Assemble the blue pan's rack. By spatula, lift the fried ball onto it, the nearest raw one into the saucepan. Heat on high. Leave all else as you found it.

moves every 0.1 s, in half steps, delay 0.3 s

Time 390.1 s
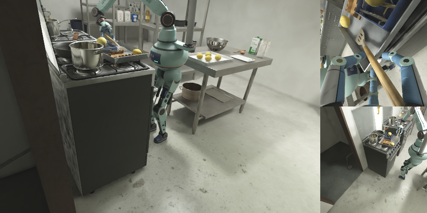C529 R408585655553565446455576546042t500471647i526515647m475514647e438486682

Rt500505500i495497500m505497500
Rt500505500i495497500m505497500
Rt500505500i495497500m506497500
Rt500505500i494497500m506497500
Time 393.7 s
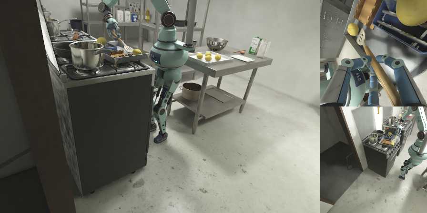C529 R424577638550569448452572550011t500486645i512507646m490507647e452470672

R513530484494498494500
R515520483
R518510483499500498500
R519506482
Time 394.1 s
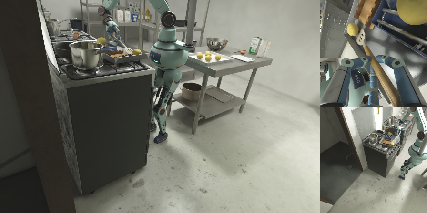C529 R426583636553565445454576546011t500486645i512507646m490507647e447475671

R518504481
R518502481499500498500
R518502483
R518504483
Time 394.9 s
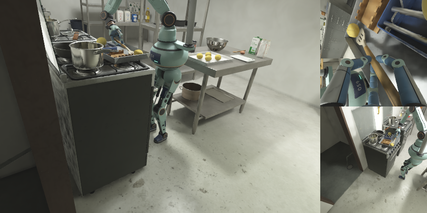C529 R434585628555563444456578545011t500486645i512507646m490507647e449475666

R509502489
R509502489
R511500491500500500500
R511500491
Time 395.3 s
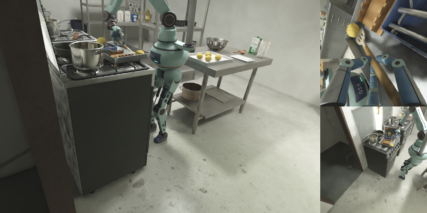C529 R437586625555563444456578545011t500486645i512507646m490507647e450474665

R511500491
R512502489
R511502488t500518491m526485480
R509500489
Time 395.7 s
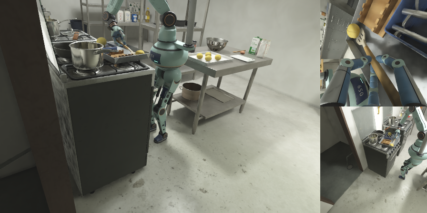C529 R438586623555563444456578544011t500486645i512507646m490507647e451473664

R511500491
R511500491
R509500492
R507500493
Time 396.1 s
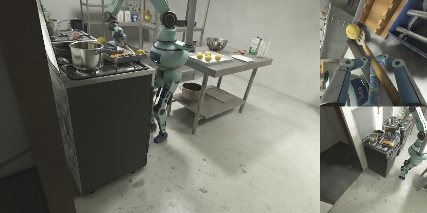C529 R440586621555563444456578544011t500486646i512507646m490507647e452473663

R507502493
R506500494
R506500494
R504500495
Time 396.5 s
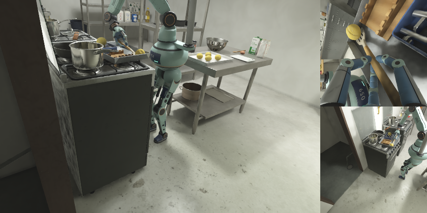C529 R442586620555562444456578544011t500486646i512507646m490507647e452472662

R504502495499500498500
R502502496498500497500
R500502500495500496500
R497500502494500494500
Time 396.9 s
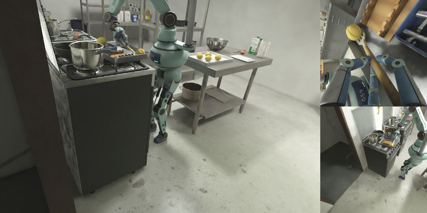C529 R443586619555562444456578544011t500486646i512507646m490507647e452472661

R497502502494500494500
R498502504493500493500
R498502504492500491500
R496506505489500491500
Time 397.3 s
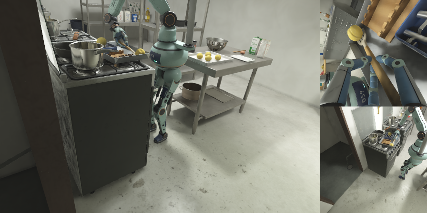C529 R443586618557558442459581542011t500486646i512507646m490507647e450475662

R495512503487500487500
R495516503485500484500
R493516504485500484500
R493512507487500487500
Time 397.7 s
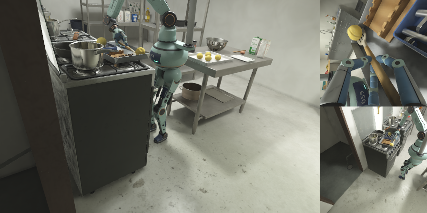C529 R442587619560551439464586536011t500486646i512507646m490507647e445480663

R491508508489500491500
R489504509493500493500
R489500509494500494500
R493500507
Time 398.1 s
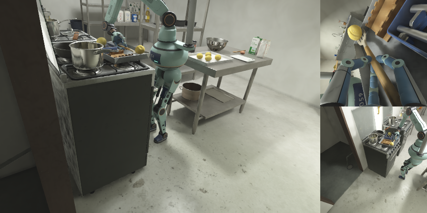C529 R441589620565539434472592528011t500486646i512507646m490507647e438488665

hold
hold
hold
R499490503500500500500
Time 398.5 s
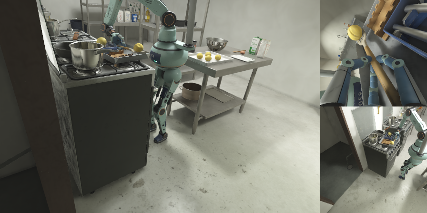C529 R439590622566535433475594525011t500486646i512507646m490507647e437490666

R498480504501502502500
R493458507503504508500
R489436509505504511500
R485424510503508508500
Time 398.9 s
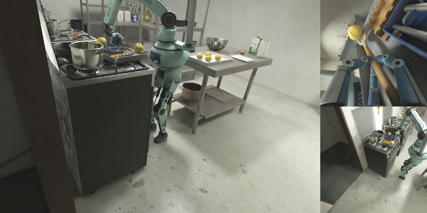C529 R439588622565536433474593525011t500486646i512507646m490507647e438488666

R479424509502512503500
R477428508500512500500
R477436505499510498500
R485458503499508498500
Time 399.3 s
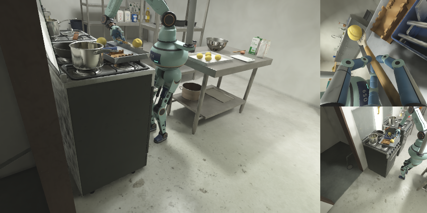C529 R436575624559543431469590530011t500486646i512507646m490507647e448475669

R492478503
R497490502497502499500
hold
hold
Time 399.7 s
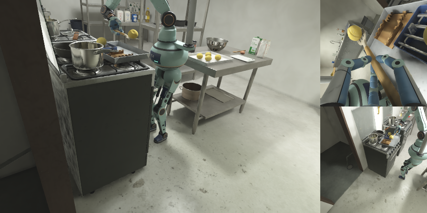C529 R432564625554544428471590533011t500486646i512507646m490507647e453469671

hold
hold
R496498493499502498500
R489498488499506498500
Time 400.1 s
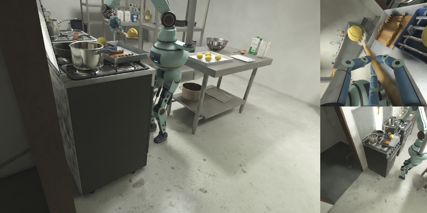C529 R432563625553544427471590533011t500486646i512507646m490507647e454469671

R478494474499510498500t500517491i474483479m526484479
R466492460499516496500
R461492452499520496500
R459492446501524497500
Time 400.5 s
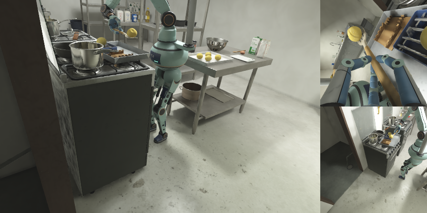C529 R430563623551544426473590534011t500486646i512507646m490507647e453469670

R461496442499528498500
R462498436497532499500
R465500432497534499500
R466500431497534499500
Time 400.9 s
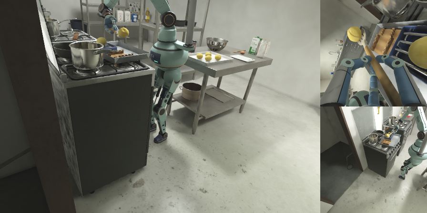C529 R421562612540544420480590539011t500486646i512507646m490507647e454470667

R465502425500530500500
R463502419500526500500
R459502412497518499500
R454502406
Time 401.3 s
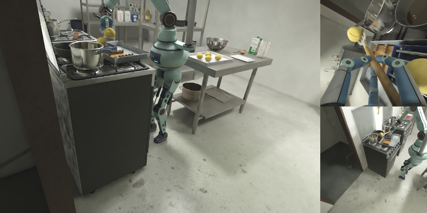C529 R413562597521543412490590542011t500486646i512507646m490507647e455469661

R454504406498504501500
R460506414504502502500
R474508436509502503500
R488508457514502503500
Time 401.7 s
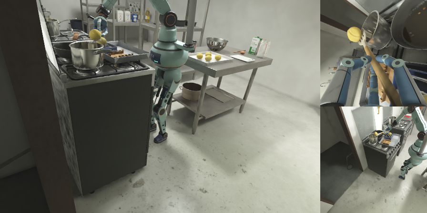C529 R403563577512543411494590543011t500486646i512507646m490507647e453475652

R498502472521502503500
R502494482528500503500
R503486483532500505500
R502482484532500505500
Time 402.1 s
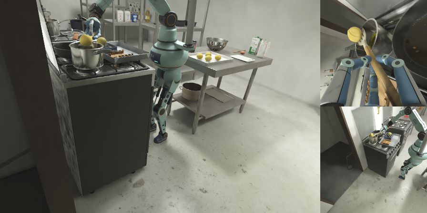C529 R398565565511552415493585552011t500486646i512507646m490507647e453478647

R502482484534500504500
R502484482534500504500
R504486481532502505500
R504488481529502505500t501517491i473484479
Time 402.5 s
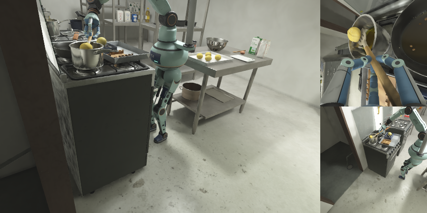C529 R399563562510572431491570571011t500486646i512507646m490507647e458475643

R504488481529500505500
R502492482528500503500
R503492486528500503500
R502488489526500502500
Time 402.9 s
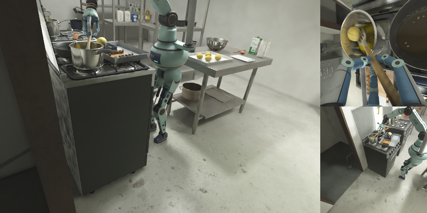C529 R399561559506587451489549586011t500486646i512507646m490507647e460476637

R501484494522500504500
R502482499519500504500
R501480504518500502500
R499478510513500501500
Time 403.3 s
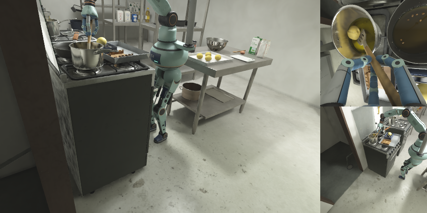C529 R399559557504595470488530595011t500486646i512507646m490507647e460481631

R499474520502500499500
R497470531492500498500
R493468540482500498500
R492468546472500497500
